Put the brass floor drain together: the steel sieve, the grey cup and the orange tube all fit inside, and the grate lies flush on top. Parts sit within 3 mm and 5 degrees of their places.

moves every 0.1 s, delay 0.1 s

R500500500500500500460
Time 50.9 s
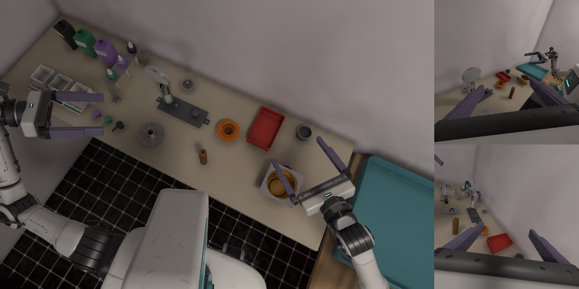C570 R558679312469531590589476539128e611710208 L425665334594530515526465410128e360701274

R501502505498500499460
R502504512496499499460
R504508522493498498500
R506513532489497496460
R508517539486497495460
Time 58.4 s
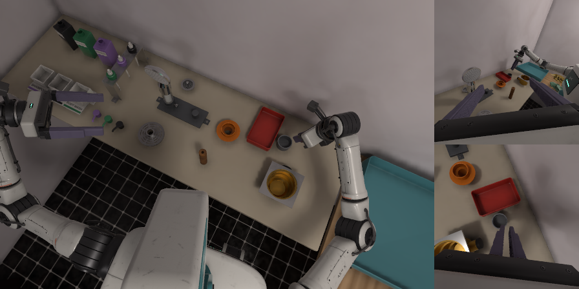C570 R574726341486597520584500554013e596692259 L425665334594530515526465410128e360701274

R483510501495498496500
R490512500497499498500
R495511501498499499500
R498509500
R499506500
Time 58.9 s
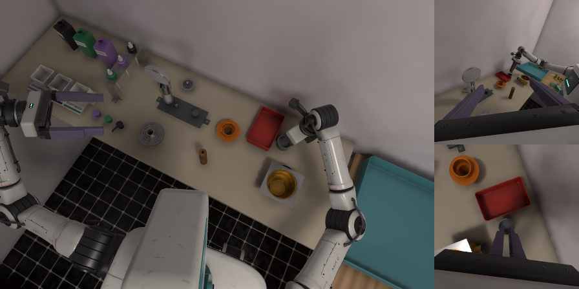C570 R569732341490599514583500556013e591692263 L425665334594530515526465410128e360701274

R500503500
hold
hold
R499509502
R499518503500501500500e497511499
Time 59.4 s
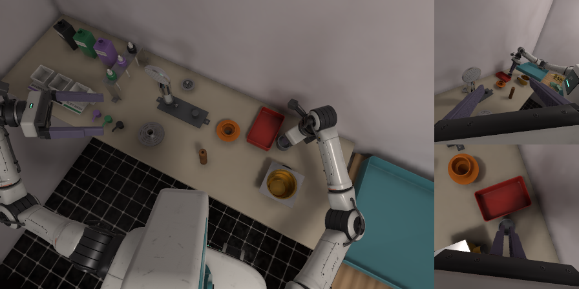C570 R569734341490598515583500556013e591693263 L425665334594530515526465410128e360701274

R499522502e497513499
R499520501
R500515500
R500508500500500500514
R500504500
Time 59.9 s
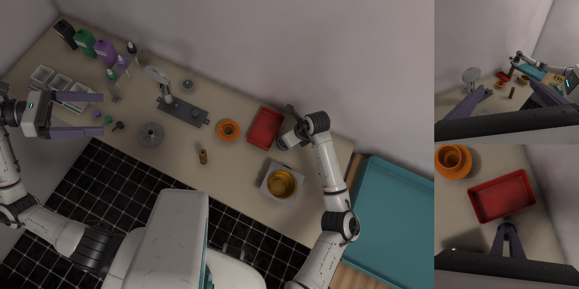C570 R569743342490598514584500555013e591698262 L425665334594530515526465410128e360701274

R500503500
hold
hold
hold
hold
hold
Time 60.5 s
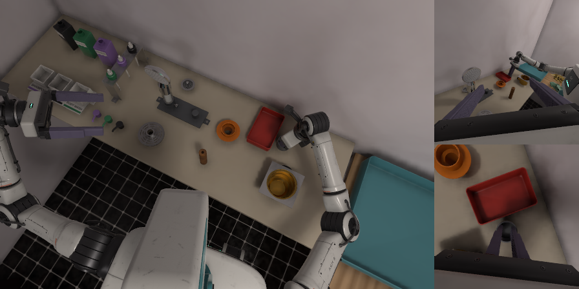C570 R569744342490598514584500555022e591698262 L425665334594530515526465410128e360701274

R500493500
R500484498500501500500
R501475493500502500500
R504471486499504500500
R506468476498507499500e519479489
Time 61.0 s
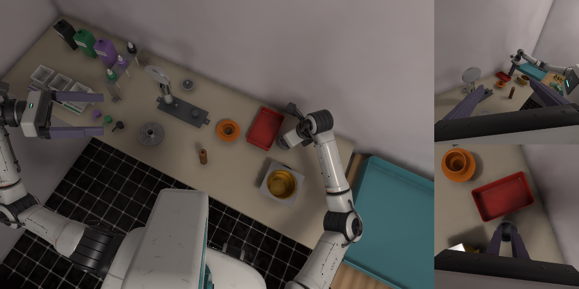C570 R569734339491599514585500552023e593695261 L425665334594530515526465410128e360701274

R505467466498508499500e527470482
R502469460498509499500e529470475
R496473457498510500500e526469474
R489478456499510501500e524471471
R483483456501511501500e519477474
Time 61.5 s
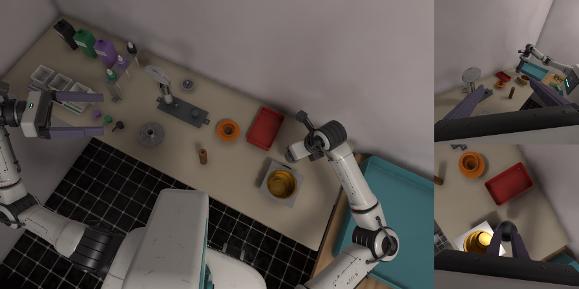C570 R568719318495599514593500536023e607679248 L425665334594530515526465410128e360701274

R480492456501512501500e516489476
R480501457501513502500
R485513467500511502500
R491525478499508501500
R496530490
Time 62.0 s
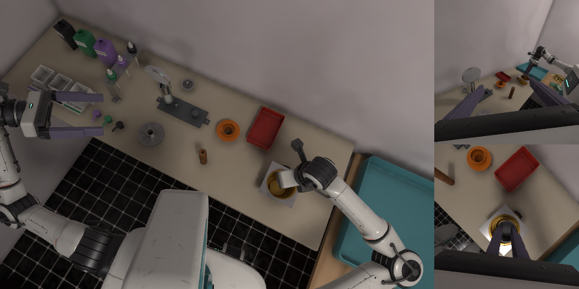C570 R560720300497598518598500518023e612677238 L425665334594530515526465410128e359701274

R498528497
R499522499500500500500
R500515500
R500509500
R500506500
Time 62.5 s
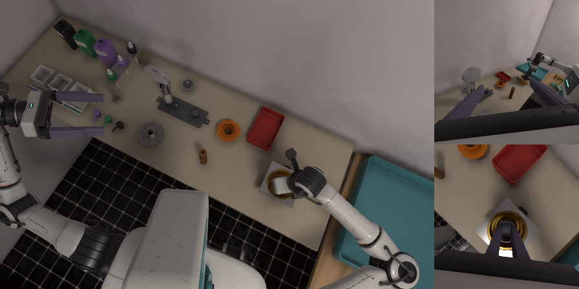C570 R559732298497598517599500516023e613683235 L425665334594530515526465410128e360701274

R500503500
hold
hold
R501507501
R501514502
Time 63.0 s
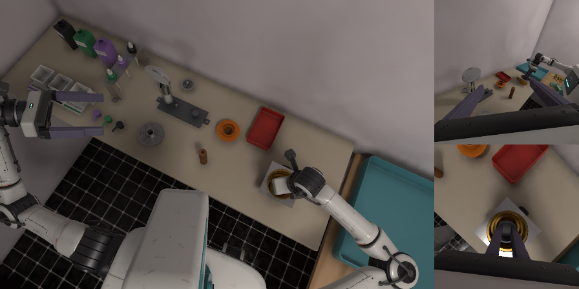C570 R559734298497598517599500516023e613684235 L425665334594530515526465410128e360701274

R501515502
R500511501
R500508500
R500507500
R500506500
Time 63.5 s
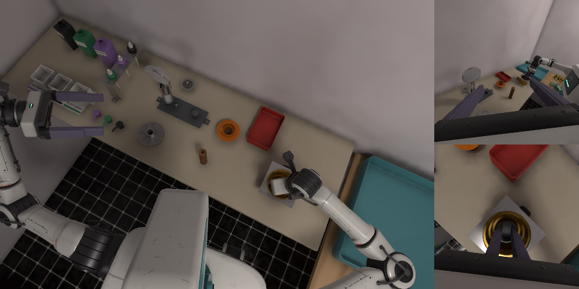C570 R559740299497598517599500516023e613686234 L425665334594530515526465410128e360701274

R500505500
R500505500
R500504500
R500503500
R500501500
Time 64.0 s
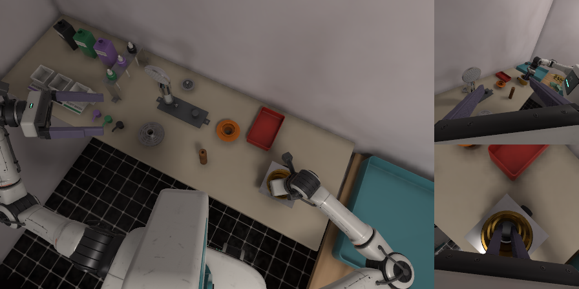C570 R559743299497598517599500516023e613687234 L425665334594530515526465410128e360701274

hold
hold
R500500500500500500490
hold
R500499500
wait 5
R500493500 L505510500500501500460
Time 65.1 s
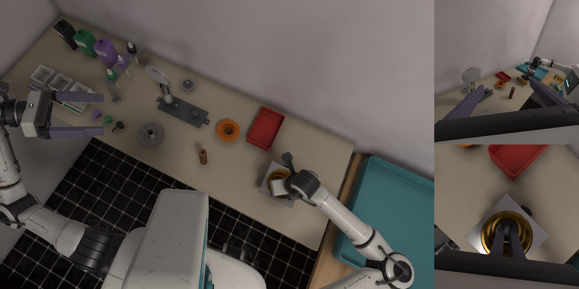C570 R559742299497598517599500516013e613687234 L425665334594530515526465410128e360701274

R500484500 L512521501500503500460
R500475500 L519533502500504500460
R500470501 L525542503500504500500
R504463503 L528546505499503500460
R511460506500500500540 L530545507499503501480
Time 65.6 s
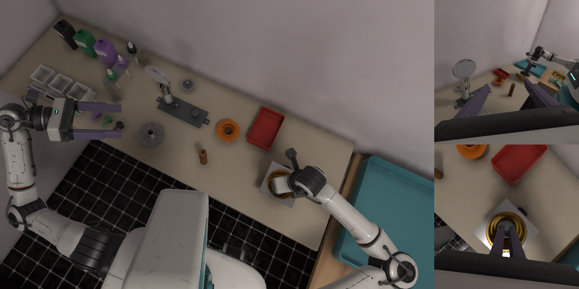C570 R560728299497598517599500516013e613682236 L436684335595530509520465409080e363710271

R524469513500500500540 L532544510500501502500
R536482519499500500540 L534542513500499504500
R543490523499500500540 L537539516500497506500
R545494523500500500540 L539535519499494507500
R544496523501500500540 L541530522499490509500
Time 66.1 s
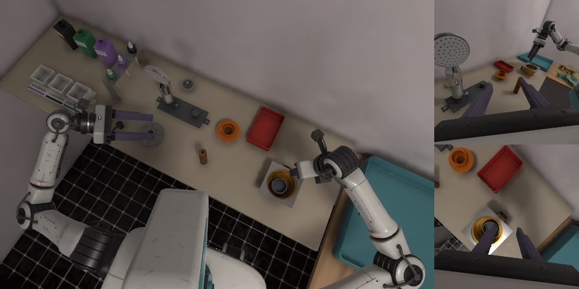C570 R579718309496599516599501516078e613678235 L455706342592538511525466409079e365712273

R544496524501500499540 L543523523499488511500
R542496523501500499532 L540516521499487511500e502475528
R539497521 L536511519499486511500e513489532
R535498519 L538508515499486512500e526503539
R531498517 L542507513499486513500e539512546
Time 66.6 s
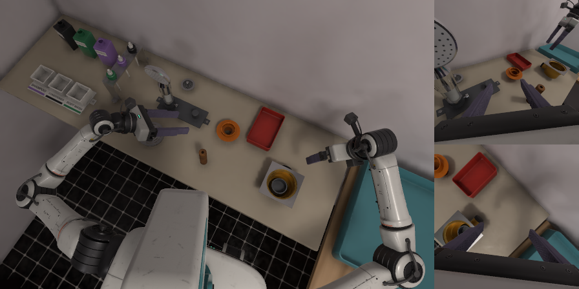C570 R601716320496599517599501516128e612676239 L478716352577557529551472419079e370705290

R524498514 L545507510500485513500e553514549
R516499509 L546507506500485513500
R508499505 L547508502500486514500
L547510499500487514500
R501500500 L541511497500489513500
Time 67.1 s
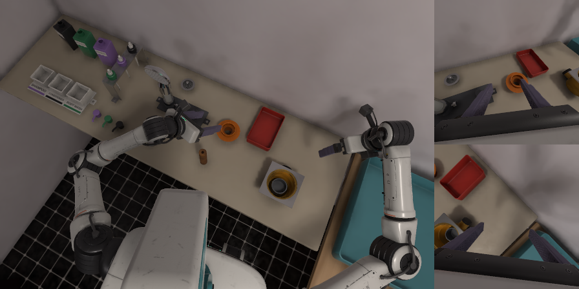C570 R609715324496598517599501516128e610674242 L503721353550574545575488435079e405710313

L532511497500492511500
L522510498500495507500
L514510499500496505500
L507509500
L504507500500499501500
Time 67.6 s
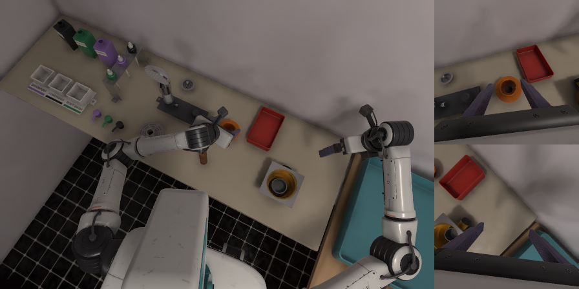C570 R609715324497598517599500516128e610674242 L514726352535579550582499443079e424708318

L501505500
hold
hold
L501507501
L502514502
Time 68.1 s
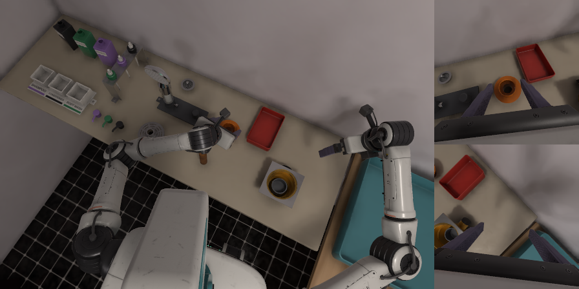C570 R609715324497598517599500516128e610674242 L515728353535579550582500443079e424709317

L501516503
L501514503
L501511502
L501508501
L501504501
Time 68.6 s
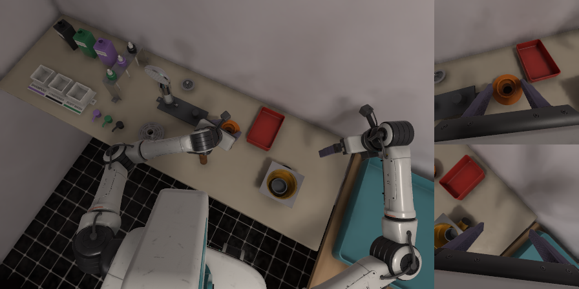C570 R609715324497598517599500516128e610675242 L516735354535579550582500443079e423712316

hold
hold
L500500500500500500467
hold
hold
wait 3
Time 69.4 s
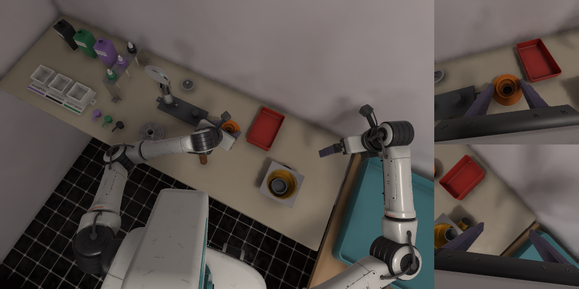C570 R609715324497598517599500516128e610674242 L516736354535579550582500443055e424712316

hold
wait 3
L500493499
L501485498500502500500
L506479494500505500500
L511476489499508501500
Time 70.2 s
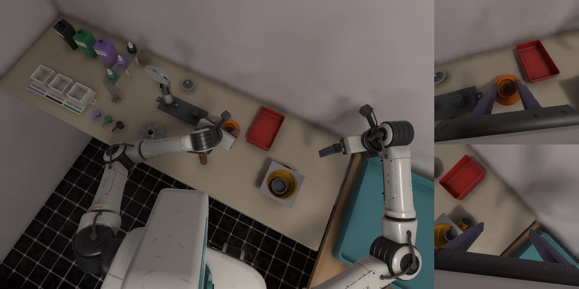C570 R609715324497598517599500516128e610675242 L516732353536580549581500442055e425710317

L518473480499512502500
L523472473499515502500
L527474468499517502500
L529476466498518502500
L530477464498518502500
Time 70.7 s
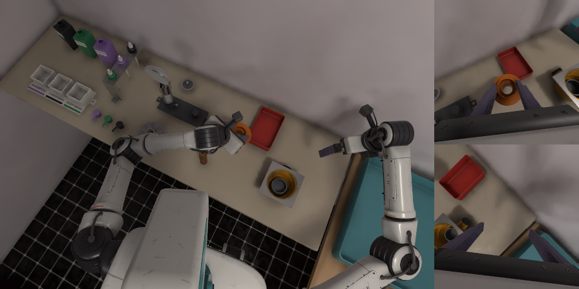C570 R609715324497598517599500516128e610674242 L527717340544582537564501423055e435701320

L531478463499518502500
L532480461499517501500
L532483461499517501500e531490496
L533489460499518501500
L534495460499518501500
